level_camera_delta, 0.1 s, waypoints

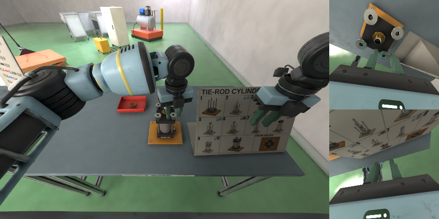R 311 282 224, -1 100 1, 100 1 -9, 30. L 35 326 297, 0 100 0, 96 0 26, 35. Base. Head 0 45. Camera 502, 0 71 71, 100 0 0

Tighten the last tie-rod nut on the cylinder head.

R499501501500500500500 L500501500500418500500 B500500500 E501500
